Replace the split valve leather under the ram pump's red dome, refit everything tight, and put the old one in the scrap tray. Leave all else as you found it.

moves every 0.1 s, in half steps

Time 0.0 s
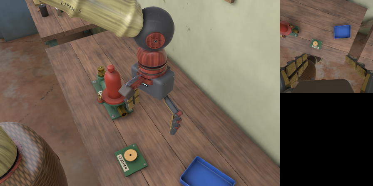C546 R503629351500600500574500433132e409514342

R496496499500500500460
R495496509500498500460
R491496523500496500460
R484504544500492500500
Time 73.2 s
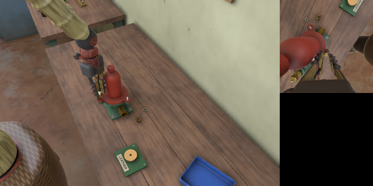C546 R445688437500600500440500420021e410534387

R501498496500618500500
R501496496500618500500
R500496498500620500500
R498496498502620500500
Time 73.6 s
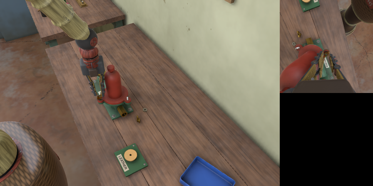C546 R445688437500600500400500491021e410534387

R500500498500612500500
R501514496500572500500
R500528498500530500500
R499530496
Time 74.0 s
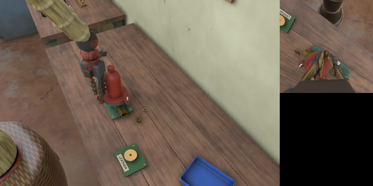C546 R445692437500600500410500543021e411536388

R501520496
R501508496
hold
hold
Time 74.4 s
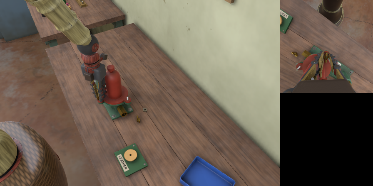C546 R445695437500600500410500543021e412537390

R500496498500500500487
hold
hold
Re510492516
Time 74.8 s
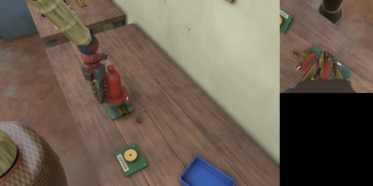C546 R445695437500600500410500543017e412537390

hold
hold
hold
hold
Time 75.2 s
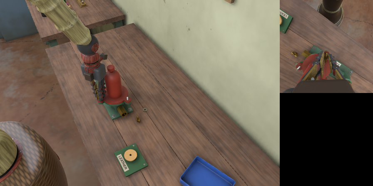C546 R445695437500600500410500543015e412537391

hold
hold
hold
hold
